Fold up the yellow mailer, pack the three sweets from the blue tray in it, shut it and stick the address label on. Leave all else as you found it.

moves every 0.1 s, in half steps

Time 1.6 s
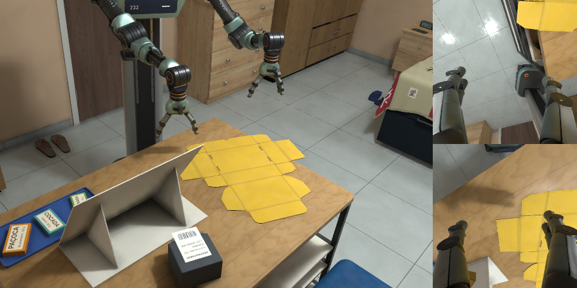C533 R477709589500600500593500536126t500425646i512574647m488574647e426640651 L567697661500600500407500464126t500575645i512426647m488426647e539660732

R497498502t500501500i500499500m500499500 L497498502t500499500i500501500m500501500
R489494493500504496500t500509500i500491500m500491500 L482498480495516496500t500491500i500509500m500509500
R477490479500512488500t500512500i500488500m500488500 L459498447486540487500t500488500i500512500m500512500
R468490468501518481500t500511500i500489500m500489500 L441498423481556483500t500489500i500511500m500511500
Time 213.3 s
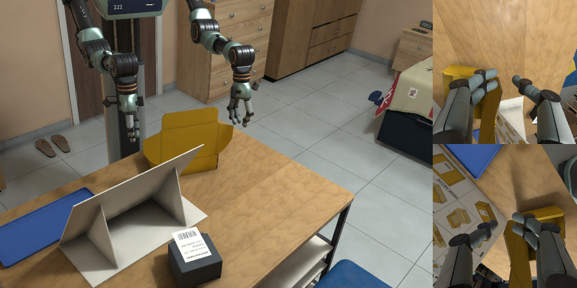C533 R444684540510597480490521597023t500479645i512520646m488520647e399647618 L535685575508598480559480422024t500521645i512480646m488480647e497633660

R544508505 L467508486
R535512517 L457510490
R537512521 L457510490
R539514520 L457512490
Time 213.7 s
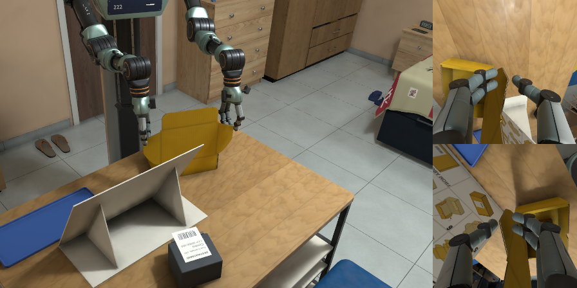C533 R455687542510598481488520597024t500479646i512520646m488520647e405643619 L526687571508598481558480421024t500521645i512480646m488480647e493631657

R537512516 L461512488
R522508511 L475508493
hold
hold
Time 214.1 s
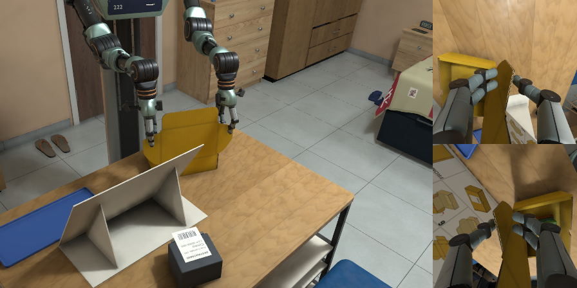C533 R459689543510598481488521597024t500479646i512520646m488520647e408642620 L522689569508598481558480421024t500521645i512480646m488480647e490631656

hold
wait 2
R498498501
hold
R498496501
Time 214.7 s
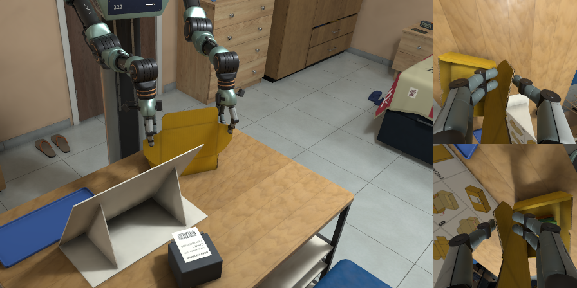C533 R459689543510598481488521597024t500479646i512520646m488520647e407642620 L522689569508598481558480421024t500521645i512480646m488480647e490631656

hold
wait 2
Rt500505500i500495500m500495500 Lt500495500i500504500m500505500
hold
Rt500505500m500495500 Lt500495500i500504500m500505500
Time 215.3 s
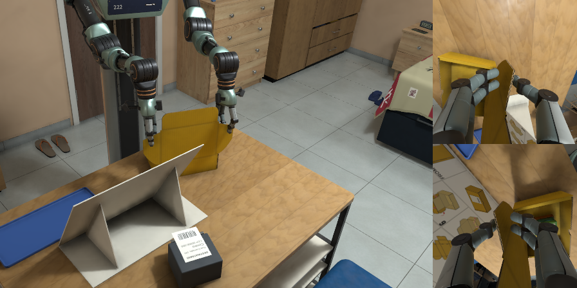C533 R459689543510598481488521597017t500483646i512517646m488516647e407642620 L522689570508598481558480421017t500517645i512483646m488484647e490631656

Rt500505500i500495500m500495500 Lt500495500i500504500m500505500
Rt500505500i500495500m500495500 Lt500495500i500504500m500505500
Rt500505500m500495500 Lt500495500i500504500m500505500
Rt500505500i500495500m500494500 Lt500495500i500504500m500505500
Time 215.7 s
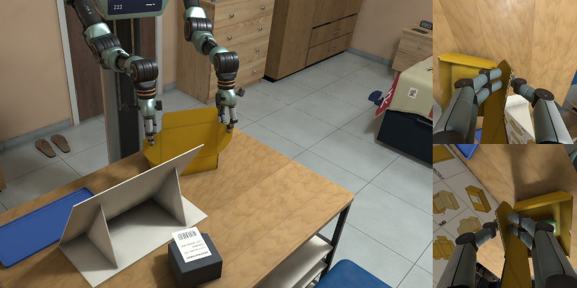C533 R459689543510598481488521597007t500488646i512512646m488511647e407642620 L522689570508598481558480421007t500512646i512487646m488489647e490631656

Rt500505500i500495500m500494500 Lt500495500i500504500m500505500
Rt500500499i500495500m500499500 Lt500500499i500504500m500501500
Rt500499499i500495500m500500499 Lt500501499i500505500m500500499
Rt500508497i500496498m500493497 Li500505500
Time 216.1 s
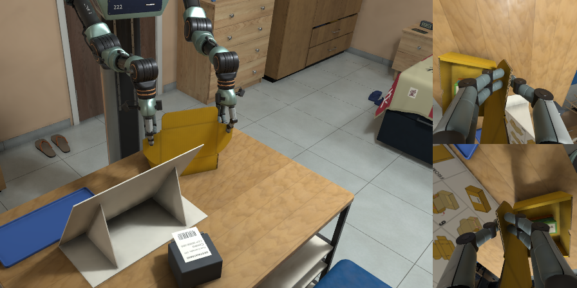C533 R459689543510598481488521597004t500488646i512506647m488510647e407642620 L522689570508598481558480421004t500512645i512491646m488489647e490631656

Rt500521491i500488494m500483493 Li500505500
Rt500531482i500480488m500475487 Lt500494498i500503498m500506498
Rt500532479i500478487m500472485 Lt500482491i500512493m500516493
Lt500472483i500520488m500524488
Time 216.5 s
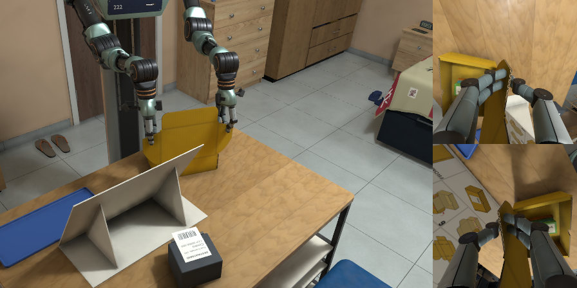C533 R459689543510598481488520597000t500492645i512505645m488509647e407642620 L522689570508598481558480421000t500509644i512495645m488491646e490631656

Lt500471480i500522487m500526486
R496498509499510494500 L496496509496490505500t500471481
R491498521502528483500t500530480 L490498519486472512500m500524487
R489500529502540476500 L484500529481458520500t500472482i500521488
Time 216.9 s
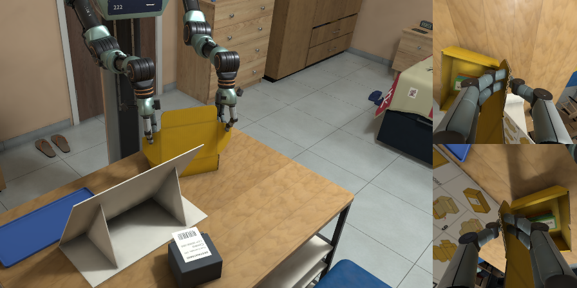C533 R458689544514597480498520598000t500492645i512505645m488509647e406645622 L521689571506597478566480428000t500508644i512496644m488492646e489635659

R489500534503544473500 L483498530481452522500
R491502533508544473500 L483500526483454523500
R494506531511544471500m500471484 L482504524483454526500i500519490m500526486
R498506529513544470500 L480506521484454529500
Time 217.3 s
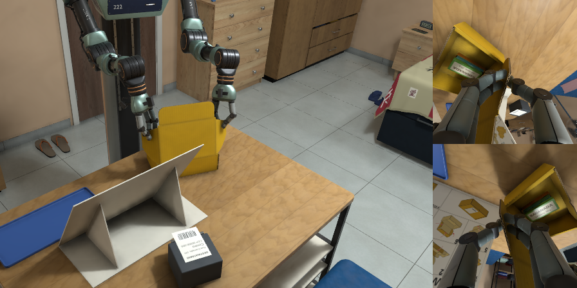C533 R456690551528593478537511592000t500493644i512504645m488509647e401654630 L517690577498594465592488462000t500508644i512497644m488491647e486648668

R501508530515544469500 L479506519485454531500
R502506531516542468500 L479504519488454532500m500527484
R502508531516542468500 L479506519488456532500
R503508530516542468500 L478506517486456533500
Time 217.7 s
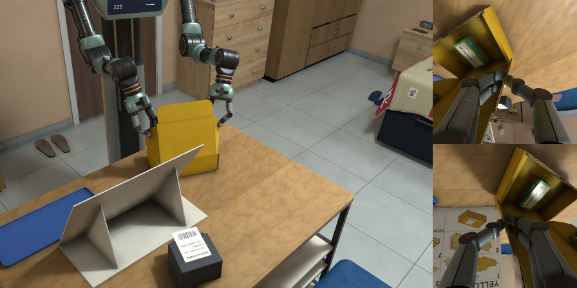C533 R456691556539589477563493578000t500493644i512505645m488508648e395660637 L514692580491590457599505491000t500507643i512496645m488491647e484655676

R506510527519542469500 L478508515487458535500
R508512526521542468500 L479510512490458535500
R509516525522542467500t500528482i500477486m500472482 L479512512491458537500
R507522528516534468500 L479518516485466534500t500474484i500521488
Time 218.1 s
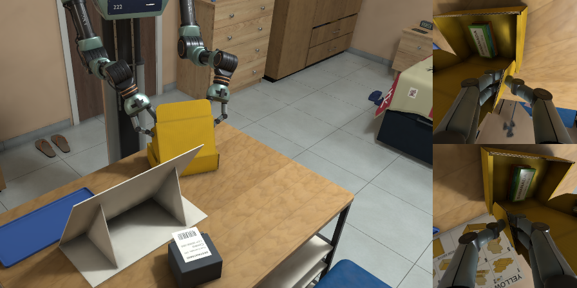C533 R458694562553581475579463549000t500494643i512506646m488508647e390665644 L509694583483582445591534524000t500507643i512495646m488492647e483660684

R499530535503522469500 L480526525474478524500
R490538540488508470500t500527483i500475485m500472483 L479534532467492512500
R485546538475496473500 L481542536463502500500i500523487
R485554534468490479500t500526484i500473484 L486550533464508488500
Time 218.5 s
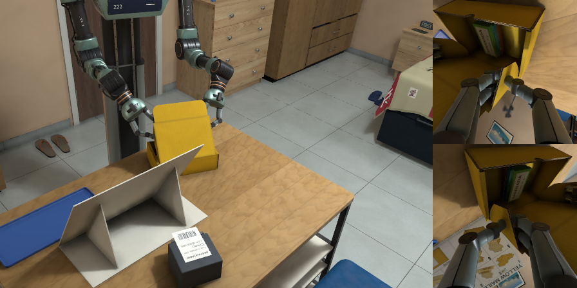C533 R457701569567565464573453550000t500495643i512507646m488508647e381670658 L505702589482566427587545518000t500506643i512494646m488492646e479668699

R486560528463488487500 L491556528464512481500
R488550520470490492500 L495546519472510483500t500475485i500524485
R493528511485494497500t500525485i500472482 L497524511
hold
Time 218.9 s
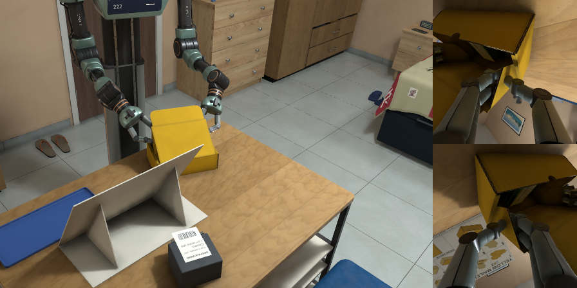C533 R455708571572554456568460562000t500495643i512507647m488509647e375671667 L504709592483555418592539507000t500506643i512494647m488492646e476670710

R499508503
hold
Rt500513494i500485492m500484493 Lt500487493i500513493m500514493
R498506504t500500499i500499500m500499500 L498500504t500499500i500501500m500501500
R498506505t500498500i500501500m500501500 Lt500501500i500499500m500499500
R498504505t500497500i500502500m500502500 L498498504t500503500i500498500m500498500
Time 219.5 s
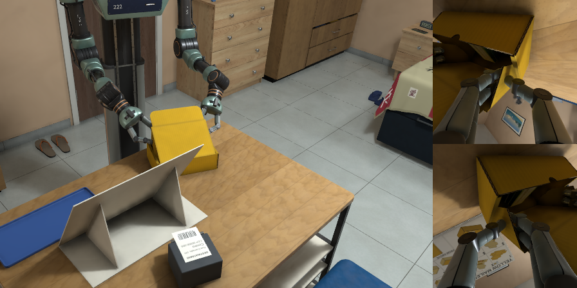C533 R455709572572554456568460562000t500493643i512509648m488510648e374671667 L504709592483555418592539507000t500507643i512492648m488490647e476671710

R498502505t500497500i500503499m500503499 L498498504t500503499i500497499m500497499
R498500505t500492501i500509499m500508499 L496498505t500509500i500489499m500492499
R493492516t500483501i500513499m500513499 L493490516t500521502i500482500m500484500
R485482531t500481502m500510500 L488480532t500533501i500476500m500477501
